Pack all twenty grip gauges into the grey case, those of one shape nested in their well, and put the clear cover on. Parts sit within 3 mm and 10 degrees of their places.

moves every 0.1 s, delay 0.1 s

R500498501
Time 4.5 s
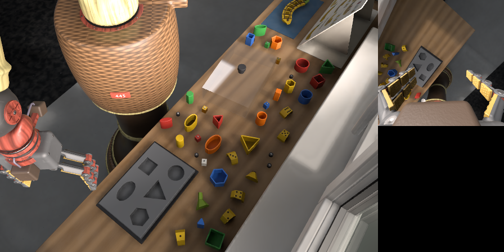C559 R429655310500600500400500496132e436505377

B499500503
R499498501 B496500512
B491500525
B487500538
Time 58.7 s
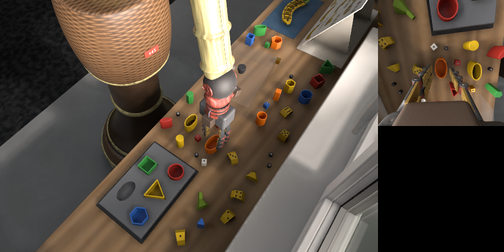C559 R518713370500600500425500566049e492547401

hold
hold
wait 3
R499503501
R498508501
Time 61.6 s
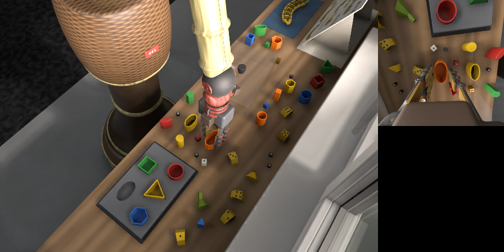C559 R516710369500600499425500566039e491544402

R461483477
R455486473500499500500
R452489473500498500500
R451491473
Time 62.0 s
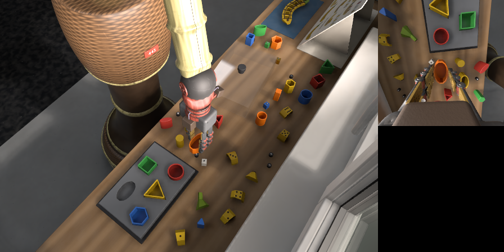C559 R502703361501600500424500565039e479538398

R452494473500499501500
R452496473499499501500
R452498473499498501500
R452499473
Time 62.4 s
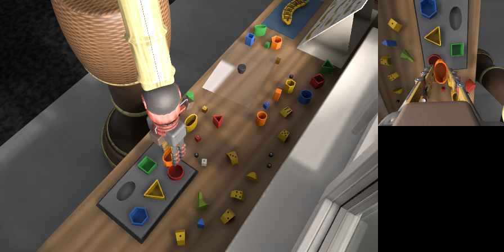C559 R482701349501600500423500563039e465537392

R452502473500499501500
R453504473499498501500
R455507475
R460509477499499501500
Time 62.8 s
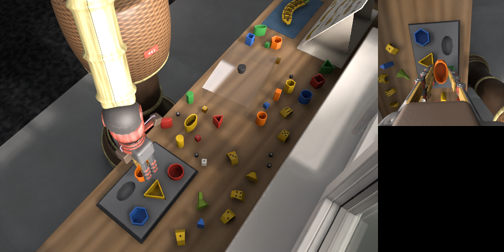C559 R462702337501600501421500561039e452540385

R470513484
R481515490
R491514496
R497512499
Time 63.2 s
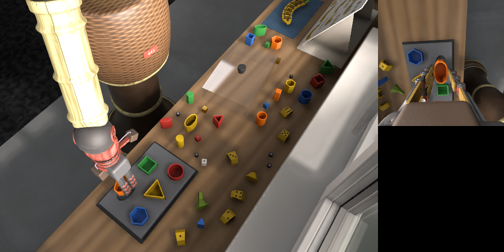C559 R449707329501600500421500561039e444546380

R500508501
R501505502
hold
R500499501
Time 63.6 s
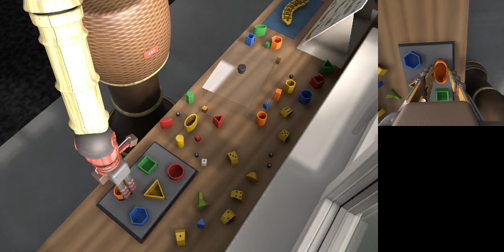C559 R448712329500600500421500561039e444550379

hold
hold
R500498501500499500500
hold
hold
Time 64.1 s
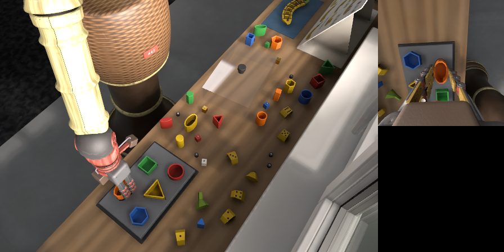C559 R448712329500600500420500560039e444550378

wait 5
R501498502
hold
R501498502
hold
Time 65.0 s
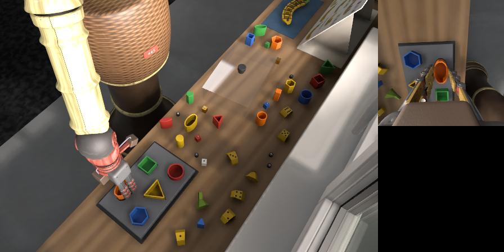C559 R449712329500600500420500560039e444550378

hold
R500499501500501500500
R500501501
R500504501
R500506501
R500508502
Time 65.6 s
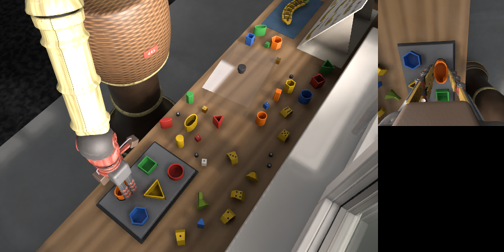C559 R449713329500600500421500561039e444551378

R500508502
R500507502
R500504501
hold
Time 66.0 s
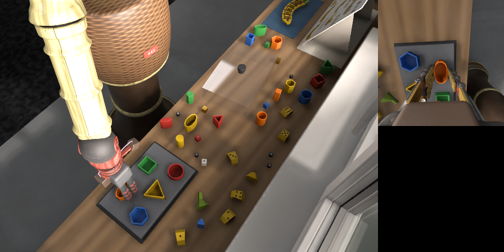C559 R449717329500600500421500561039e444554377

hold
hold
R500499501500500500511
R500499501
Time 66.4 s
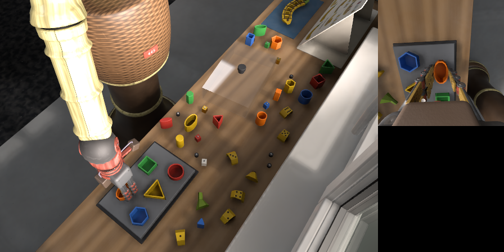C559 R449718329500600500421500561039e444555377

hold
hold
hold
hold
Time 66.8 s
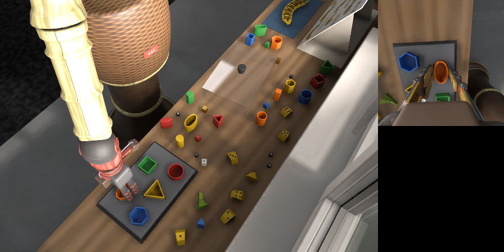C559 R449718329500600500421500561048e444555376

hold
hold
R501493502
R502485503
R510479507499499500500
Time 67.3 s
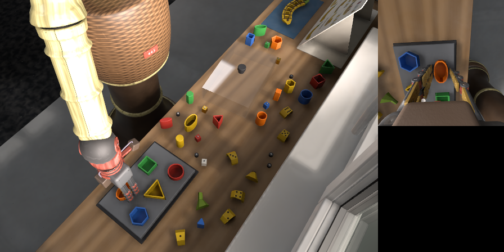C559 R449717329500600500421500561051e444555377

R521478514500497500500
R534481521500495500503
R543483525500493500500
R548486528500493500500
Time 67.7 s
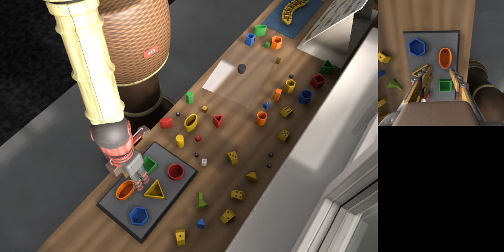C559 R459709335500600500418500557051e449547381

R549487528500493500500
R549489530501493500500
R549490530501492499500
R550492529501492499500
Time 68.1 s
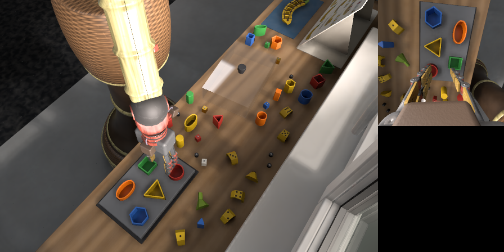C559 R479704347499600500412499548054e463541389

R550493529500493499500
R550493529500493499500
R550493529500493499500
R550494530501493499500
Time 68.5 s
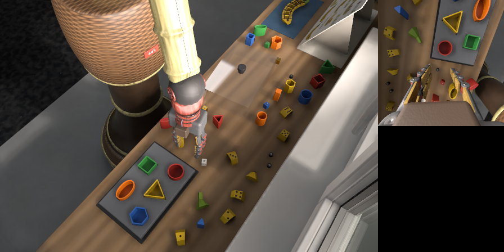C559 R500702358499600499408500538054e476538397

R550494529501493499500
R550495529501492499500
R550496529500492499500
R550497529500493499500
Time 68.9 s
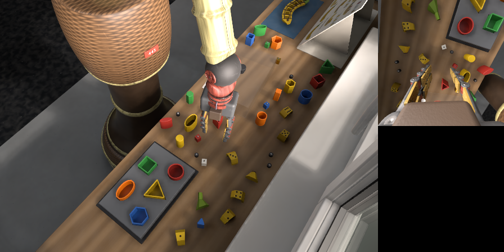C559 R521700371499600500404499528054e489537405

R550496528500493499500
R549497528501493499500
R549498529501493499500
R550498528501492499500
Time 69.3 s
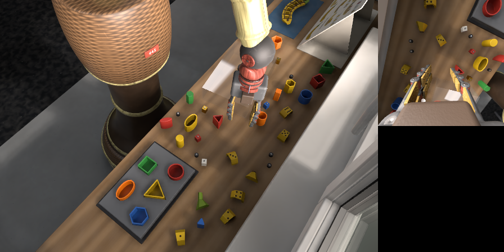C559 R541700383499600499402499519054e501538415

R550499528501492499500
R550499528500493499500
R549500528500493499500
R549500528500493499500
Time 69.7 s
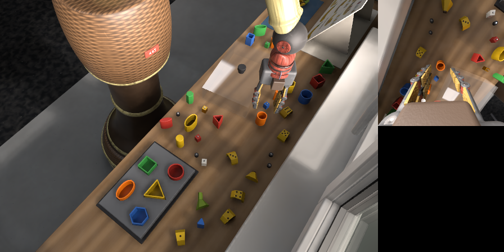C559 R563700394499600499400499508054e512542424

R549502528501493499500
R549503528501492499500
R548504528501492499500
R547505528500493499500
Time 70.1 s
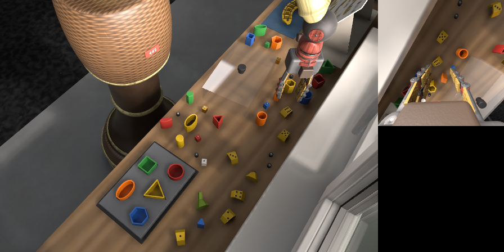C559 R583702406499600500400499497054e522549432

R545508526500494499500
R537510522500494499500
R526512516
R515513509500498499500
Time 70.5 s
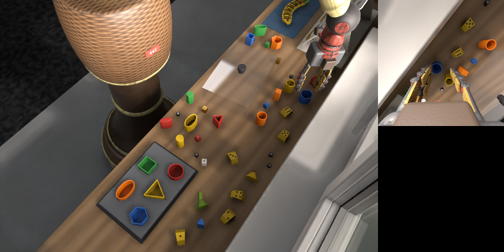C559 R601706416499600499401499488054e531559439

R505513503
R500510500501499498500
R498507500
R499502500500500499500
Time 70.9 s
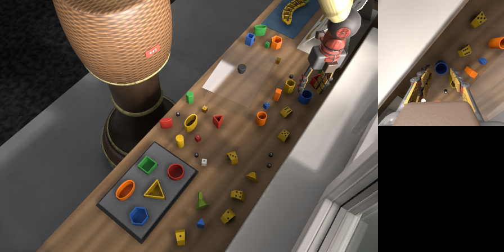C559 R604711418500600500401500487054e534565440

hold
R499498500
hold
hold
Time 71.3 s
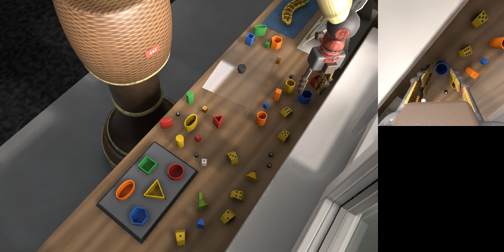C559 R604712418500600500401500487054e534566440

hold
R498498500
R497498499
hold
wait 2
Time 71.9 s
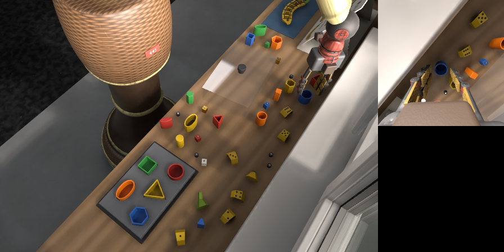C559 R603712418500600500401500487054e534566440

hold
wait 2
R498502500
R498506500
R498510501
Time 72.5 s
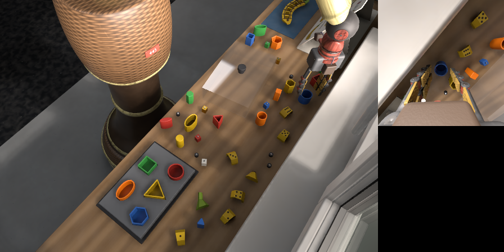C559 R603713418500600500401500487054e534566440

R499510501
R498507501
R499502500
hold
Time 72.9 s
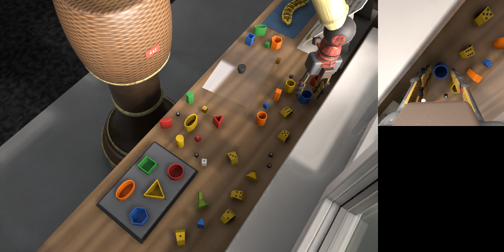C559 R603717418500600500401500487054e535570440

R498499500
R498499500500500500460
R498498500500500500460
R499498500500500500460
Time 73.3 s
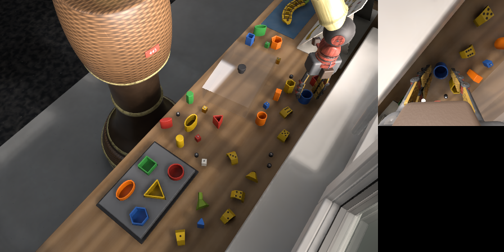C559 R603718418500600500401500487054e535570440

hold
hold
R499497500500500499460
R499497500500500499460
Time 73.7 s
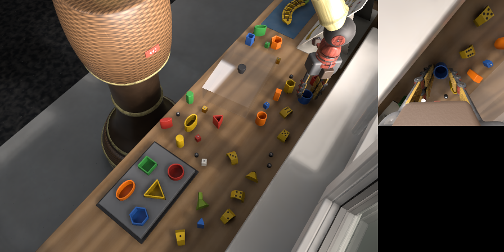C559 R603718418500600500401500487042e535570440

R498498500500500500490
R498498500500500500490
R499498500500500500490
R499496500
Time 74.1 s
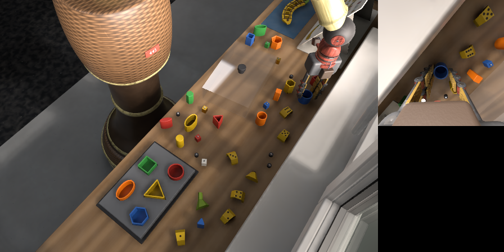C559 R603718418500600500401500487041e535570439

R498489500
R498479500
R497471499
R492469497
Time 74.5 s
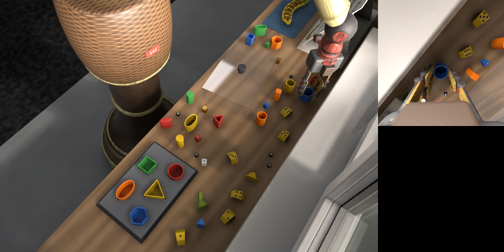C559 R603713418500600500401500487041e534567440

R482473490
R471479482500499500500
R460483476
R455485472500498501500
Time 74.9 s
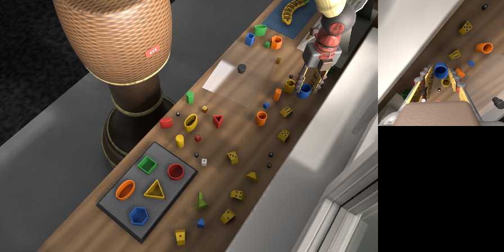C559 R595703412501600500401501486041e529556438

R452487471500498501500
R452489471500498501500
R452490472500498501500
R453491471500498501500
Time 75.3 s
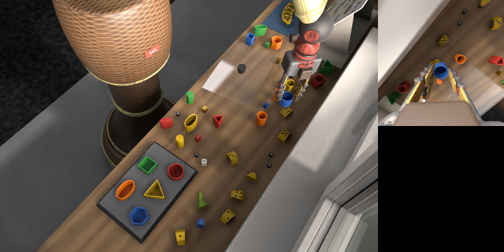C559 R576699400501600500401501484041e519546430

R452493471500498501500
R452493471500498501500
R451494471500498501500
R451495471499498500500
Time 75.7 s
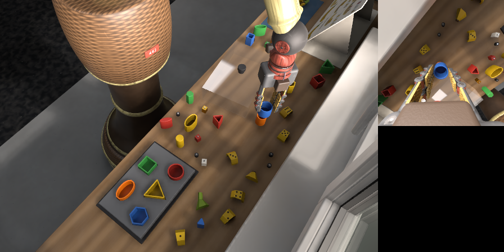C559 R556696388500600501402500481041e509540422

R452496471499498500500
R452496470499498501500
R452497470500498501500
R452497470500498501500
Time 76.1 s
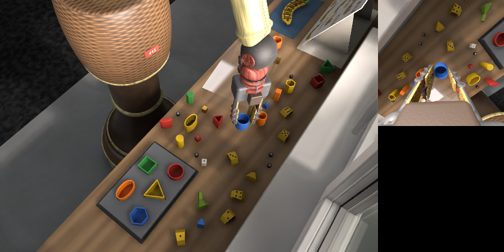C559 R537695376501600500402501478041e498536414

R452498471500498501500
R452499471
R452500471499498500500
R452501471499498500500
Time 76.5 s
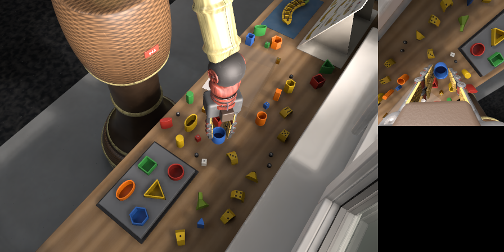C559 R518695363500600501403501476041e487535406

R452502471499498501500
R453504471500498501500
R455507472500498501500
R459509475
